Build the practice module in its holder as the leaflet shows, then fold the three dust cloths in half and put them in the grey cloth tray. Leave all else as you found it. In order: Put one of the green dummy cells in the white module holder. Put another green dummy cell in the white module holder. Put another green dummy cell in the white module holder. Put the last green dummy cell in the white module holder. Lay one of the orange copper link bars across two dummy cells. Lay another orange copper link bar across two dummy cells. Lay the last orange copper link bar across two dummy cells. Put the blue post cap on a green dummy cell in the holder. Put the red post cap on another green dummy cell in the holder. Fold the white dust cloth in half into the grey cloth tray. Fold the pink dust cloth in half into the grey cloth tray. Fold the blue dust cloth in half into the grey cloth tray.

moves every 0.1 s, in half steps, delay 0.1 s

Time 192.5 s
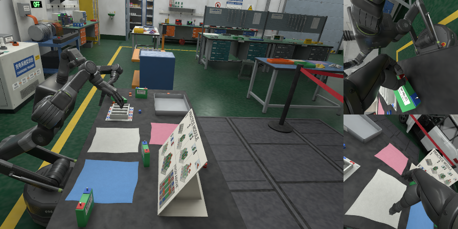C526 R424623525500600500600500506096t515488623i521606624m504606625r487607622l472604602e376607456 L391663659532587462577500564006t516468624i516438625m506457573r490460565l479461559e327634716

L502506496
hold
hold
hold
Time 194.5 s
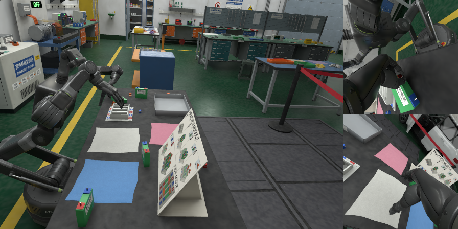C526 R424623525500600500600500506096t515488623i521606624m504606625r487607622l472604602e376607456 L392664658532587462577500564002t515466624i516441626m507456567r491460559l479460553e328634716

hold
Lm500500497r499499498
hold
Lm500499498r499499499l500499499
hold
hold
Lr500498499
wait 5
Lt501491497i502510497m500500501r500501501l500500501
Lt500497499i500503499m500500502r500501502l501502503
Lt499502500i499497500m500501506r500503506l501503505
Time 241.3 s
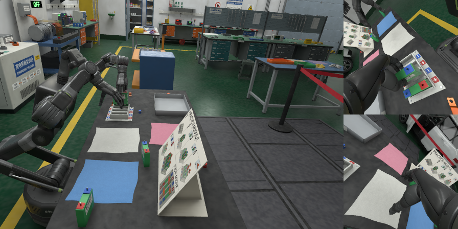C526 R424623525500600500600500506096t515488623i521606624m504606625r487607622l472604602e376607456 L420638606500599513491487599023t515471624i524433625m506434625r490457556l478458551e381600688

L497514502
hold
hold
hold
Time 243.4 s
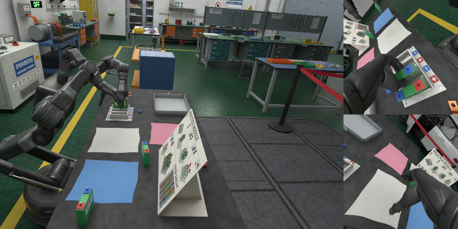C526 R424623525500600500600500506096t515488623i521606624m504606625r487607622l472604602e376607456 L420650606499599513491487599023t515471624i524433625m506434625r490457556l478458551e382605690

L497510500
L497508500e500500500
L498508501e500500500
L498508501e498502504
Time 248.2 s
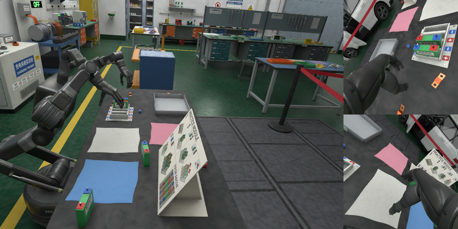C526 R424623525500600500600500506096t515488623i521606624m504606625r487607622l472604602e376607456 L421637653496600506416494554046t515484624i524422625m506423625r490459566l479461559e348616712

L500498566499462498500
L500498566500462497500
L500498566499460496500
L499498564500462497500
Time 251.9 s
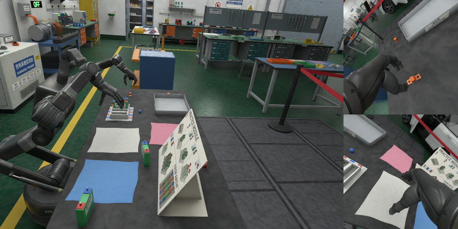C526 R423624531495599510600504508096t515488623i521606624m504606625r487607622l472604602e376609456 L422649696500600499402500482049t515485624i524421625m506421625r490459566l479461559e330633716

R481508555540498520500e496508495
R481504560545500523500e496508495
R478496563552502528500e496510495
R476488567557504532500e493512490
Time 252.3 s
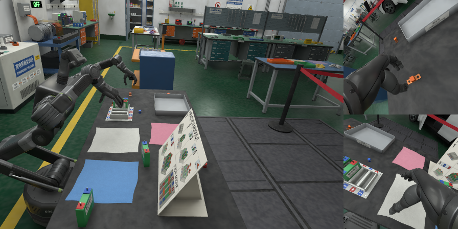C526 R420626542483592534598514512096t515488623i521606624m504606625r487607622l472604602e375609455 L422649696500600499402500482049t515485624i524421625m506421625r490459566l479461559e330633716

R476478567564508537500e495514494
R477466565567510542500e495514494
R484454561572514548500e494516492
R495442552574520554500e494516492
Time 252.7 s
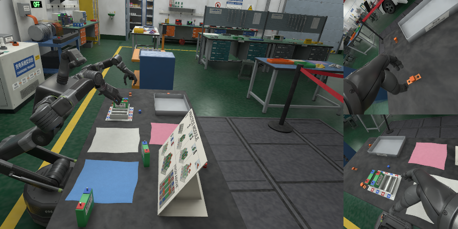C526 R415622556466566567594531517096t515488623i521606624m504606625r487607622l472604602e374612454 L422649696500600499402500482049t515485624i524421625m506421625r490459566l479461559e330633716

R509434541578524559500e493520490
R524424527582528563500e491516492
R543420510584532569500e490518490
R563422490584538574500e491518492
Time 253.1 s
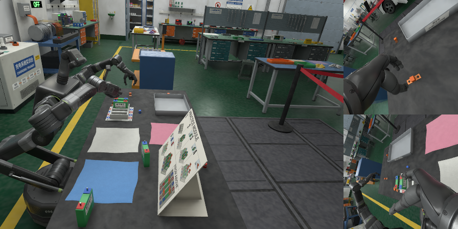C526 R416608566463511592581553526096t515488623i521606624m504606625r487607622l472604602e373615452 L422649696500600499402500482049t515485624i524421625m506421625r490459566l479461559e330633716

R584432468585542578500e490520490
R603446444586546583500e488516491
R619468419589550586500
R628486394591552589500
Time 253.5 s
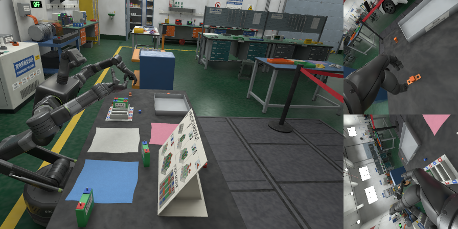C526 R432592562499448586557570543096t515488623i521606624m504606625r487607622l472604602e371618450 L422649696500600499402500482049t515485624i524421625m506421625r490459566l479461559e330633716

R626492372595552591500
R611484359599546590500
R591482356602540583500e487506493
R571492360604536579500e488508494
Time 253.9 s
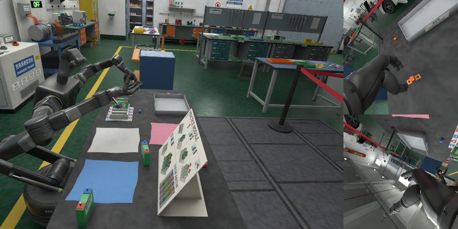C526 R458589538559427535535562570096t515488623i521606624m504606625r487607622l472604602e368621448 L422649696500600499402500482049t515485624i524421625m506421625r490459566l479461559e330633716

R558514365604532576500e491512495
R542532377603530575500
R527548388600530572500
R511558406598528571500
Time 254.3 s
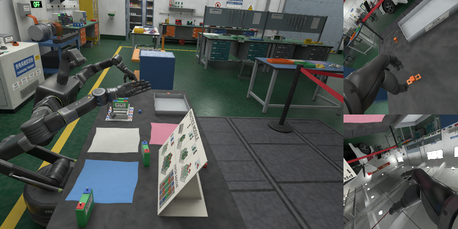C526 R472592510591464478531521593096t515488623i521606624m504606625r487607622l472604602e366622447 L422649696500600499402500482049t515485624i524421625m506421625r490459566l479461559e330633716

R497566421596528570500
R485570438591528569500
R475574448586530570500
R465576461580530572500
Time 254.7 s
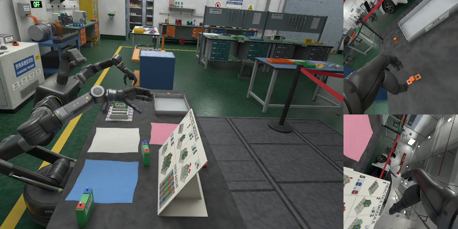C526 R473607493586528458548481586096t515488623i521606624m504606625r487607622l472604602e363623446 L422649696500600499402500482049t515485624i524421625m506421625r490459566l479461559e330633716

R456572473575530571500
R451562485568530572500
R451544489557530567500
R461522489544530560500
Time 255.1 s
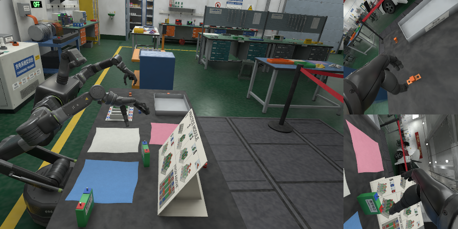C526 R464623488552581472575472560096t515488623i521606624m504606625r487607622l472604602e363623446 L422649696500600499402500482049t515485624i524421625m506421625r490459566l479461559e330633716

R473502485529528551500
R482488486519526544500
R484482489511522537500
R484480492508518534500
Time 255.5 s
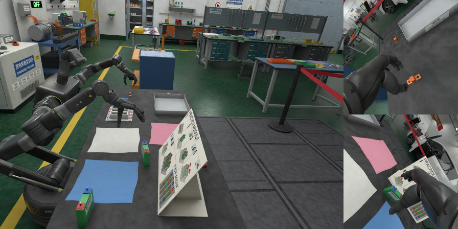C526 R457627486516598487591490540096t515488623i521606624m504606625r487607622l472604602e368619449 L422649696500600499402500482049t515485624i524421625m506421625r490459566l479461559e330633716

R482480493508516530500
R484482495508514527500
R483484498507512522500
R486486498505510519500
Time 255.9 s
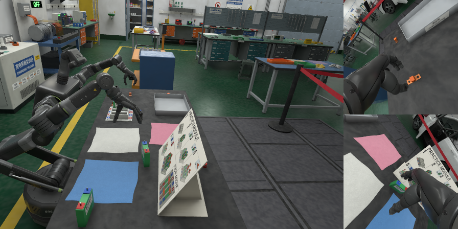C526 R453623485495600492595507529096t515488623i521606624m504606625r487607622l472604602e373614452 L422649696500600499402500482049t515485624i524421625m506421625r490459566l479461559e330633716

R487488500503506513500
R490492500502504509500
R493494500501502504500
R497496500500502503500
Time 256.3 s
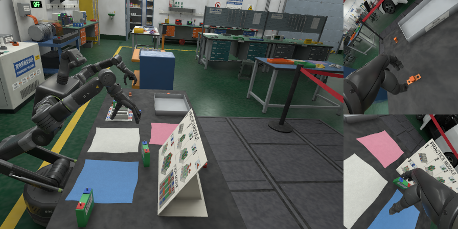C526 R451621485484599496596516525096t515488623i521606624m504606625r487607622l472604602e376612454 L422649696500600499402500482049t515485624i524421625m506421625r490459566l479461559e330633716

hold
hold
hold
hold
R497498500
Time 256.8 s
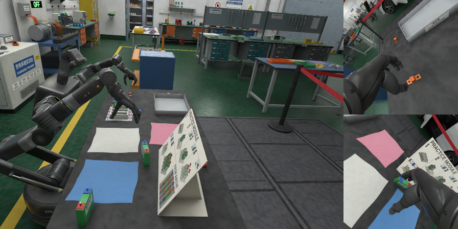C526 R450621485483598495596518524096t515488623i521606624m504606625r487607622l472604602e376612455 L422649696500600499402500482049t515485624i524421625m506421625r490459566l479461559e330633716

hold
R494496499
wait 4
Rr500499500
Ri501500500m501500500r500480501l501492504
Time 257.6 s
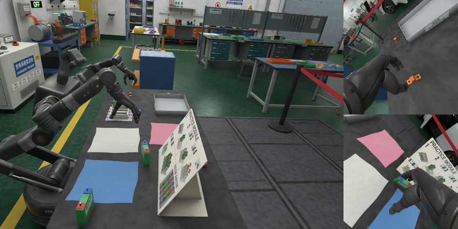C526 R450621485483598496596517524096t515488623i521606624m504606625r487607622l472604602e376612455 L422649696500600499402500482049t515485624i524421625m506421625r490459566l479461559e330633716

Ri502500500r501448487l503463506
Ri502500500m502500500r502438457l507439486
Rr502459447l506447460
Rl505474456
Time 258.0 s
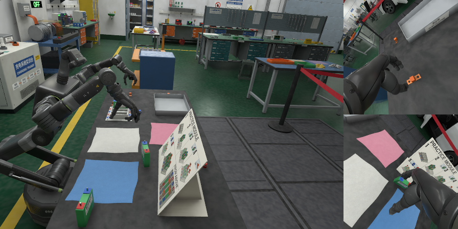C526 R450621485483598496596517524096t515488623i523605624m506606625r489544593l476551600e376612455 L422649696500600499402500482049t515485624i524421625m506421625r490459566l479461559e330633716

Rr501499488l500497474
Rr500500498l500500492
R502500499t500502501i501498501m500497500r500500497l500501495
R511504494t500504501i500496501m500498500
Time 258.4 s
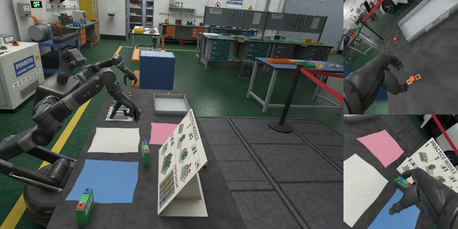C526 R450621485483598496596517524096t515488623i523606624m506606625r490540570l479539563e376612455 L422649696500600499402500482049t515485624i524421625m506421625r490459566l479461559e330633716

R523512487t500511503i500492503m500495501r500500497
R540522480t500502501i500495500m500496500r500500499
R553528474t500505500i500496500m500493500
R561532471i500498499m500491499
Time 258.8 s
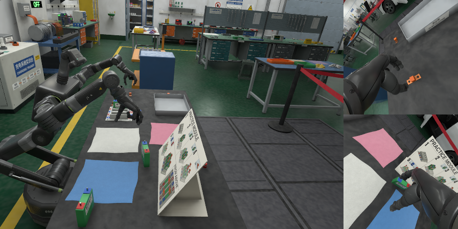C526 R455624482483598496596518524090t515494625i523598626m506601626r490540566l479539560e378612456 L422649696500600499402500482049t515485624i524421625m506421625r490459566l479461559e330633716

R561532471t500509500i500495500m500494500
R559532472t500507499i500490500m500492500
R558534473502500499500t500507499i500489500m500493500
R556538475t500509500i500490500m500489500
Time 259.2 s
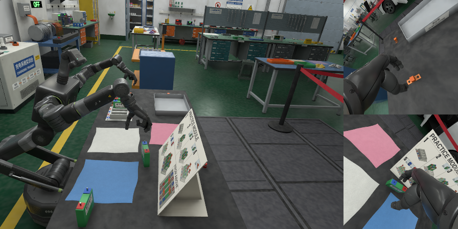C526 R468630477483598496595518524072t515503625i523590626m506591625r490540566l479539560e384613460 L422649696500600499402500482049t515485624i524421625m506421625r490459566l479461559e330633716

R550546477t500506500i500498500m500496500r500500499l500500499
R537550482t501519499i500493500m500491499r500500497l500500498
R521548489t500501500i500496500m500497500r500500501l500499500
R511540494t499502500m500496500r500500501
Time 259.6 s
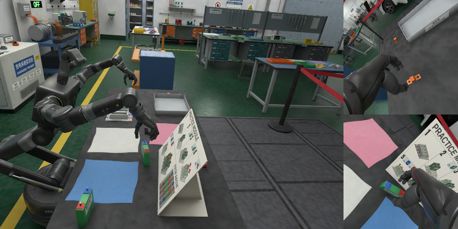C526 R477640473482598497595518524049t516517625i523581626m506581625r490540564l478540558e390616464 L422649696500600499402500482049t515485624i524421625m506421625r490459566l479461559e330633716

R505530496
R502516499
hold
hold
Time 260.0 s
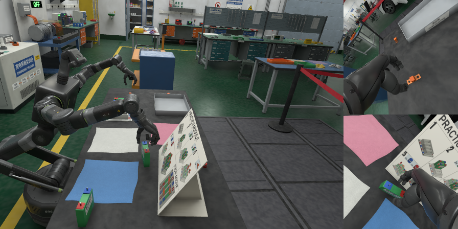C526 R478645473483598496595517524050t515514625i523580626m506579625r490540566l478539560e391619463 L422649696500600499402500482049t515485624i524421625m506421625r490459566l479461559e330633716

hold
R499500498t500502500i500498500m500499500
R499504498t501507499i500496499m500497499r500501499l501501499
R499508498t500502500i500498500m500499500r500501500l501501500
R497510500t500498500i500501500
R497512500r500500501
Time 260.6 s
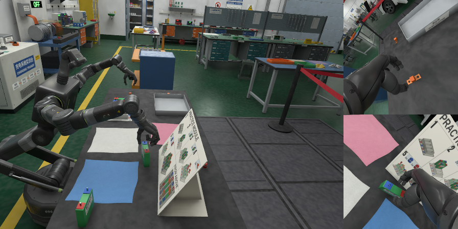C526 R478646473483598496595517524043t515519624i523577625m506577625r490541565l479539559e390619463 L422649696500600499402500482049t515485624i524421625m506421625r490459566l479461559e330633716

R497512500t500499500i501500500m500499500
R500512500i500499500
R500510500i500499500
R499510498
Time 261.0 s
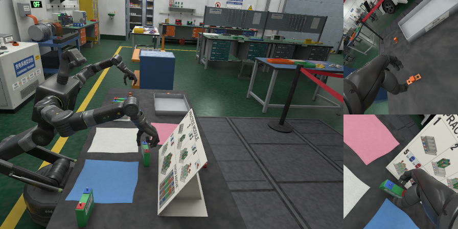C526 R478649472483598496595517524047t515516625i524578625m506577625r490541566l479540560e390621462 L422649696500600499402500482049t515485624i524421625m506421625r490459566l479461559e330633716

R497510500499500498500
R497510500
R497512500t500502500i500499500
R499512498t500507499i500497500m500497500r500500498l500500499
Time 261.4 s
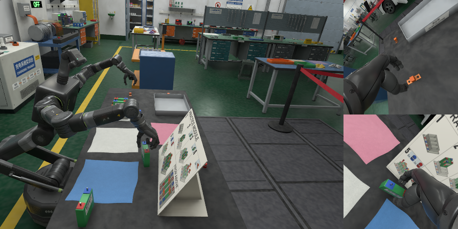C526 R478651472484599496596517524046t515516625i524577625m506577625r490541566l479540560e389622461 L422649696500600499402500482049t515485624i524421625m506421625r490459566l479461559e330633716

R499512498t500501500i500499500m500499500r500499500l500499500
R499510498
R497510500r500500501
R497510500
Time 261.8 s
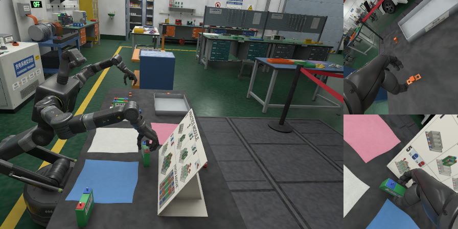C526 R478654472484599496596517524042t515519624i524576625m506576625r490540566l479539559e389623461 L422649696500600499402500482049t515485624i524421625m506421625r490459566l479461559e330633716

hold
R500502500
hold
hold
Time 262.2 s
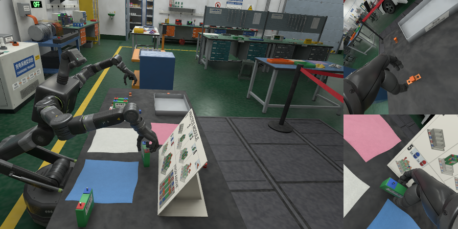C526 R478655472484599496596517524043t515518625i524576625m506576625r490540566l479539560e389624460 L422649696500600499402500482049t515485624i524421625m506421625r490459566l479461559e330633716

hold
R497498500t500504500i500496500m500497500
Rt500506500i500495500m500496500
Rt500505500i500495500m500496500
Ri500499500m500499500
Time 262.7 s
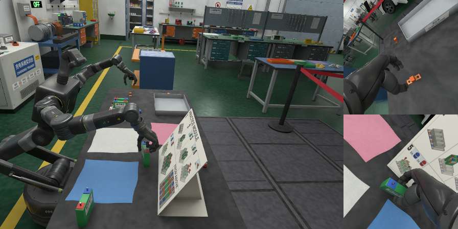C526 R478655472484599496596517524038t515521625i524573625m506574625r490540566l479539560e389624460 L422649696500600499402500482049t515485624i524421625m506421625r490459566l479461559e330633716

Rt500500499i500499500
Rt500503499i500498500m500499500
Rt501508498i500495499m500496499r500500498l500501498
Rt500501500i500497500m500497500r500500499l500501500
Rt500502501i500496500m501496501r500500501
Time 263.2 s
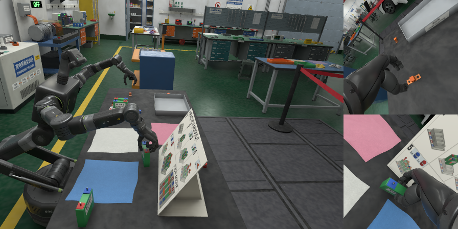C526 R478656472484599496596517524027t515527623i524568625m506570625r490540565l479539559e389624460 L422649696500600499402500482049t515485624i524421625m506421625r490459566l479461559e330633716

Rt500496501i500501500m501497501r500500501
Rm500495500
Rt500501500i500499500m500499500
Rt500510498i499494499m500496498r500500499l500500499
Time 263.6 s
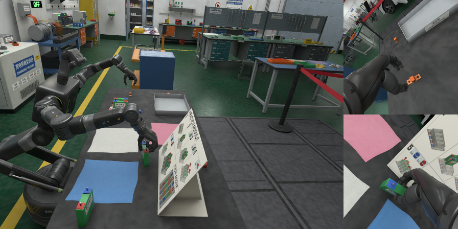C526 R478655472484599496596517524028t515524624i524569625m506566625r490540566l478540559e389624460 L422649696500600499402500482049t515485624i524421625m506421625r490459566l479461559e330633716

Rt501518496i499491498m500493497r500500497l500500497
Rt502520494i499490497m499490496l501500497
Rt502518495r500500497
Rr500500497l501501498
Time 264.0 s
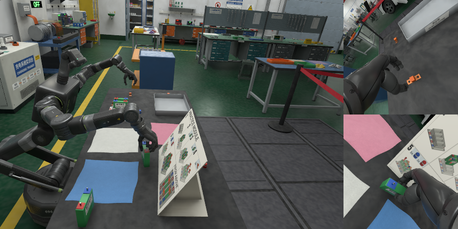C526 R478656472484599496596517524023t515528624i524566625m506566625r490540563l479540557e389624460 L422649696500600499402500482049t515485624i524421625m506421625r490459566l479461559e330633716

Rl501500498
Rr500500497l500500498
Rr500500497l500500498
hold
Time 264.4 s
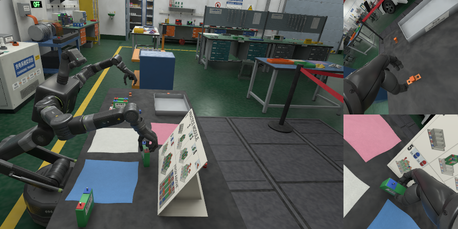C526 R478656472484599496596517524023t515528624i524566625m506566625r490540560l479540554e389624460 L422649696500600499402500482049t515485624i524421625m506421625r490459566l479461559e330633716

Rr500501498l500501498
R497494500
R497490500
R497484500r499501498l500501499
R498482501
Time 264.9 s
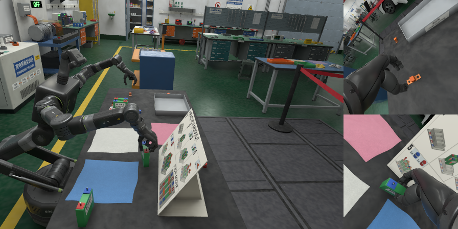C526 R478655472483599496596517524023t515528624i524566625m506566625r490541558l479541552e389624460 L422649696500600499402500482049t515485624i524421625m506421625r490459566l479461559e330633716

R498482501
R498482501t501518495r500502499
R498484501
Re504490505
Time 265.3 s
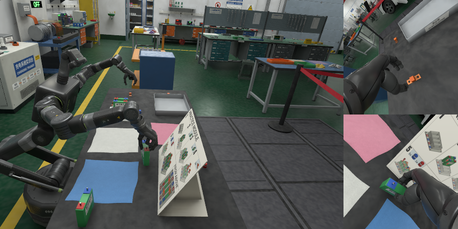C526 R478653472484599496596517524022t515528624i524566625m506566625r490542556l478542551e389623461 L422649696500600499402500482049t515485624i524421625m506421625r490459566l479461559e330633716

hold
hold
hold
R494480502
